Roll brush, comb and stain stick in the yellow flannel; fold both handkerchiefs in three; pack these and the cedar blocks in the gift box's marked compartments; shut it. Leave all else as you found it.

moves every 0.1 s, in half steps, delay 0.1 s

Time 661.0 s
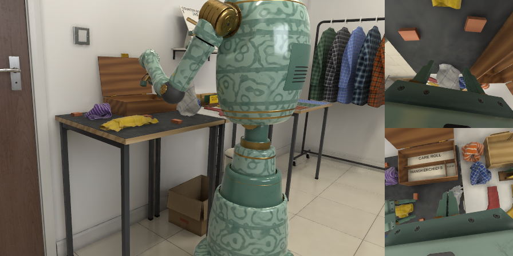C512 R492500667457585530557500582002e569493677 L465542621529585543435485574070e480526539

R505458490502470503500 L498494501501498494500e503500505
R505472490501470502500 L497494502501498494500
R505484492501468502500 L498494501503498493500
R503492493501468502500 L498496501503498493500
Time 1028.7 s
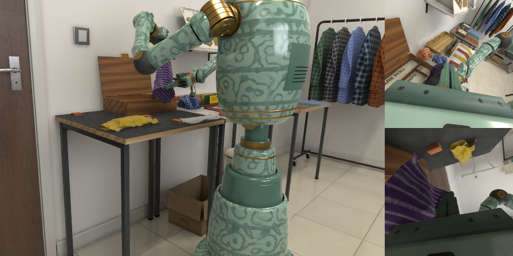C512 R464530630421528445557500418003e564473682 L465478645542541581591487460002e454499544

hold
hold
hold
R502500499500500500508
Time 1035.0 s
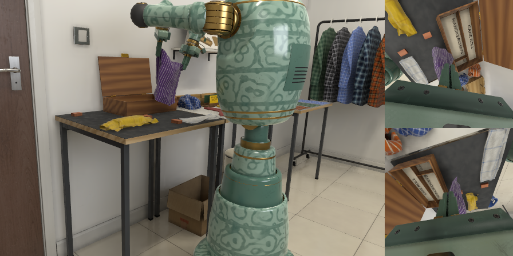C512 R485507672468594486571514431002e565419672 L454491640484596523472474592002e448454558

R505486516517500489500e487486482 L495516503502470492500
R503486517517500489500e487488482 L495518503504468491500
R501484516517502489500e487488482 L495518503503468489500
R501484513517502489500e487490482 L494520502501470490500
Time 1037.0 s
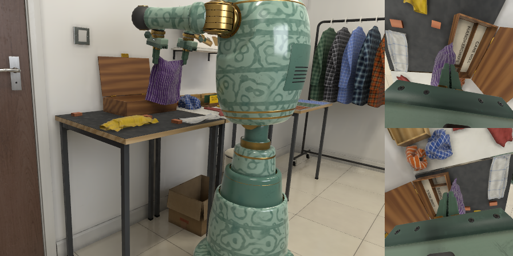C512 R486500680484598514573521435002e559414664 L451500642489598519427479565002e449456560

hold
hold
hold
R503498501e504504507 L499498498
R504498502e507508512 L498498497
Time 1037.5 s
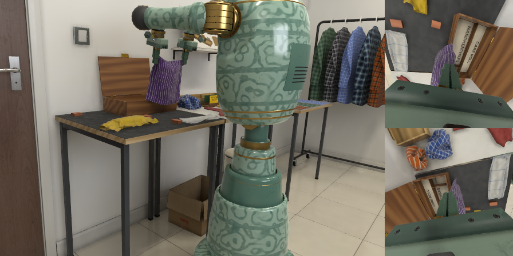C512 R486500680484598514573521435002e559414664 L451500642489598519427479565002e449456560

Re506508510 L498500497
R503500501 L500500496
R504500502e506506510 L500498496
Re507508512 L498498497
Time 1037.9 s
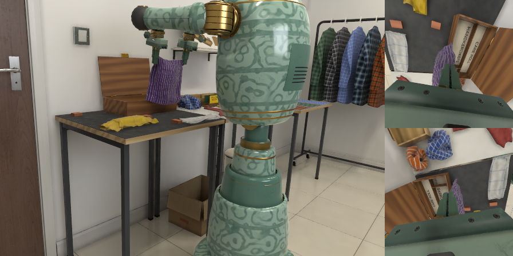C512 R487500680484598514573521435002e561415666 L451500641489598519427479565002e449457560

R504498502 L498500497
Re506508510 L498500497
R501498502 L498498497
R503500501e506508510 L500498496
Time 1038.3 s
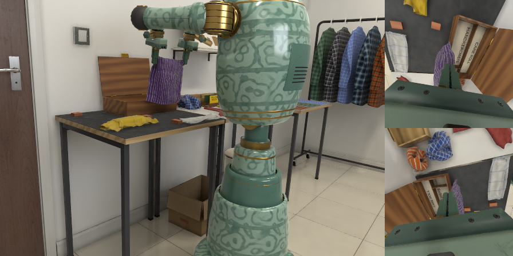C512 R487500681484598514573521435002e562417668 L450500641489598519427479565002e448457559

R504498502e507510512 L500498496
R504498502e506508510 L498500497
Re505508508 L498500497
R503498501 L498498497
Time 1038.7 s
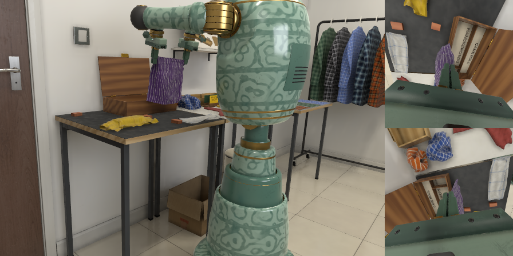C512 R488500682484598514573521435002e564419671 L450500640489598519427479565002e448457558

R504500502e505508508 L498498497
R500500500e500500500 L502500499
L503500501
R501498497
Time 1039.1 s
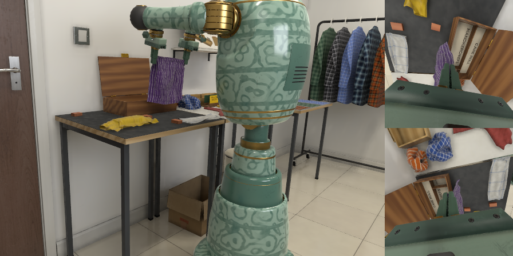C512 R488500682484598514573521435002e564420672 L449500640489598519427479565002e448457558

hold
hold
hold
hold
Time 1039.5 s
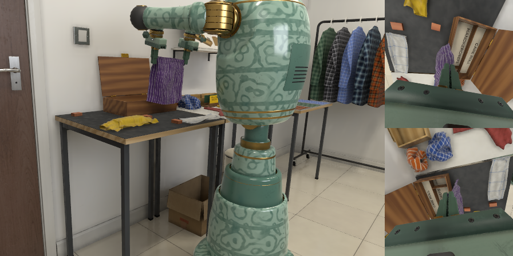C512 R488500682484598514573521435002e564419671 L450500640489598519427479565002e448457558

hold
hold
hold
hold
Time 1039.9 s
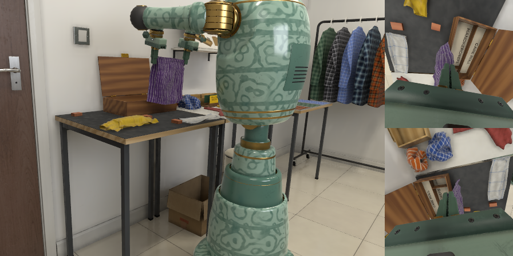C512 R488500682484598514573521435002e564419671 L449500640489598519427479565002e448457558

hold
hold
hold
hold
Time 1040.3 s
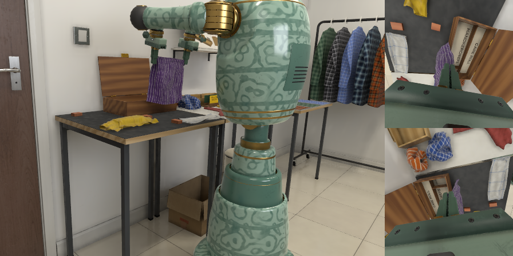C512 R488500682484598514573521435002e564419671 L449500640489598519427479565002e448457558

hold
R498508501498500497500 L500508500498500497500
R497520502496500493500e486526509 L498520501496500493500
R495534503493500493500e484540515 L495532503494500490500
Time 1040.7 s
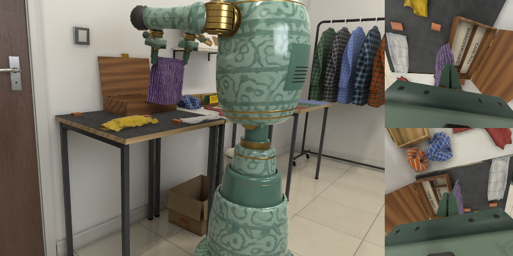C512 R488500682485598513573520435002e563420671 L450501640490598518427480565002e448457559

R496542505492500491500e481546514 L496542505491500489500
R498544501491500489500e481552514 L503546501491500489500
R503544498492500491500e490546514 L507546496493498493500
R509542492498500497500e502534515 L511542491
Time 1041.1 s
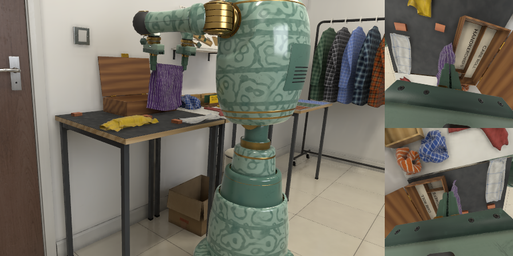C512 R487509682493599507574510434002e559430674 L449510641498599512426490566002e450462562

R515542486501500502500e510524515 L515542486501500502500
R517540482503500505500e514518515 L518538484504500502500
R519538481e515522516 L519538481504500502500
R521536480502498503500e518522517 L521536480504500502500
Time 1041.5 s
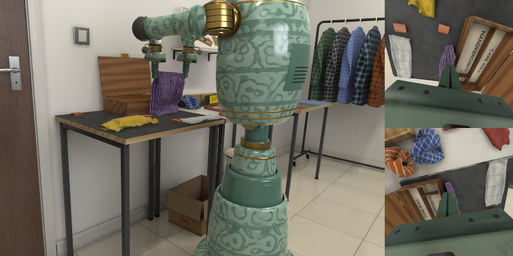C512 R489519680493599507574510433002e560436678 L452520638498599512425490566002e449467559

R525536480e517520515 L522536479
R524534478501500502500e513512509 L525534480501500502500
R524532478 L524534478
R526532477 L526532477
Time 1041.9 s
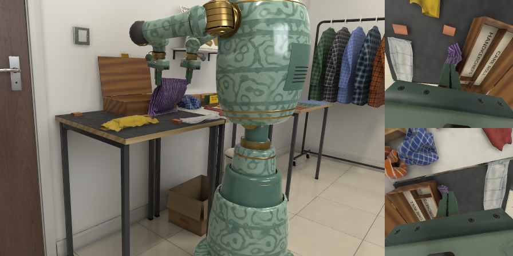C512 R494527676490599508574513434002e563440681 L457528634496599514426488566002e448472555

R528530477e511518510 L526530477500500500500
R527530476501500502500e516528514 L526530477
R526530477e516532514 L527532476500500500500
R527530476e515532512 L526530474
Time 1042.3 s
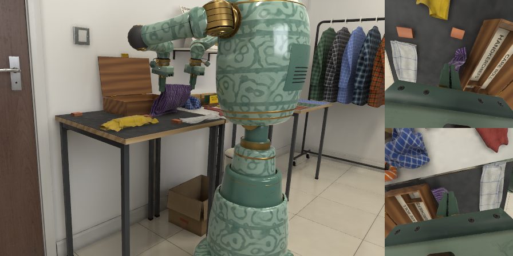C512 R500535671490599509574513434002e566444683 L462535629496599514426487566002e447476551

R529530475e510528508 L528528473
R529528475e513528509 L529528475
R529526475499500498500e515532509 L531528474499500498500
R530526472498500497500e511528507 L530526472
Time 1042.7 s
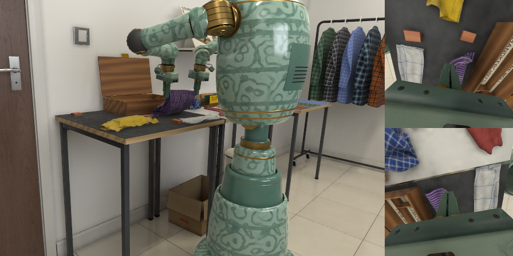C512 R506541665490599509574514434002e569451685 L468542624495599514426487566002e447480548

R530524472e510528505 L530524472498500497500
R531524471499500498500e513532506 L531526471
R532522473498500497500e512528504 L531522471496500498500
R532522473497500495500e512528504 L533520470495500496500
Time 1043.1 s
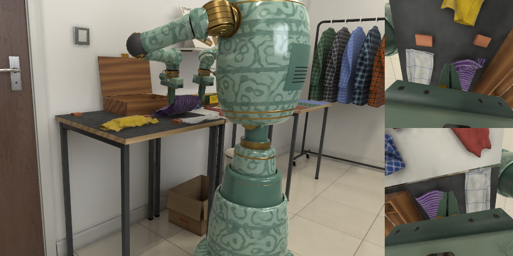C512 R512547659492599508574511434002e572457687 L475548618497599513425489566002e447484545

R533520470495500496500e515530505 L533518470497500495500
R530514472496500498500e511522503 L528514473497500495500
R526510477498500497500e508514502 L526510477
R520508483498498497500e503508501 L522508482496500498500
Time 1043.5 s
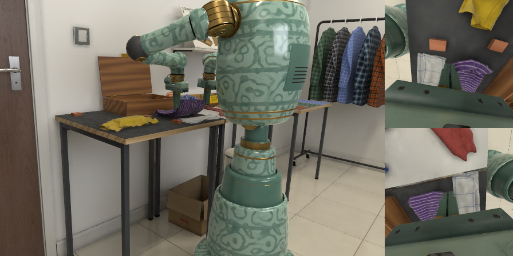C512 R519552653494600505574508433002e575463688 L481552611500599511425493566002e447486543

R514504489498500497500 L514506489
R507502493 L506502494499500498500
hold
hold
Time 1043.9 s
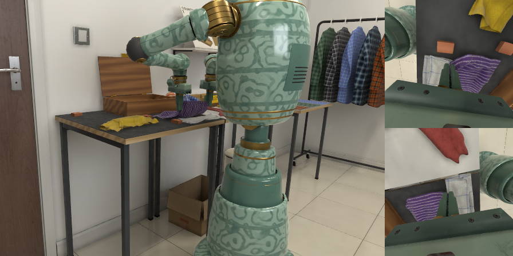C512 R522553651496600504574505433002e575464688 L485553609501600509425495566002e447487543

hold
hold
R495500503498498497500 L497500502498500497500
R490502506494498494500 L492502505494500494500
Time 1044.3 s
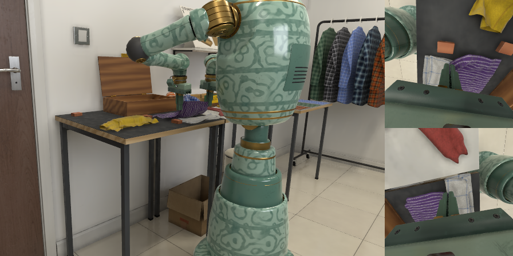C512 R522553650496600504574505433002e575464688 L485553609501600509425495566002e447487542

R482504509492500491500 L485504510492500491500
R479508511490500488500 L479506511490502488500
R476508510486500485500 L478508509489502486500
R476506510485500484500 L479506508486500485500
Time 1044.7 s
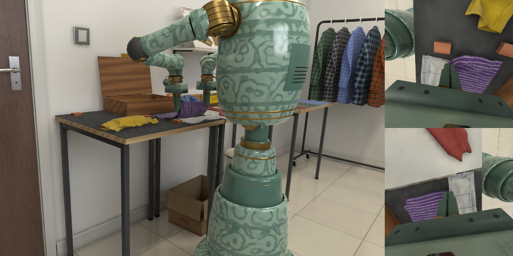C512 R519554652504600498575496434002e572465687 L481554610508600503426504567002e448487544

R479506511484500482500 L480506510485500484500
R480506510484500482500 L480506510485500484500
R482508509482500483500 L481508507485500484500
R484510508484500482500 L482508509485502484500
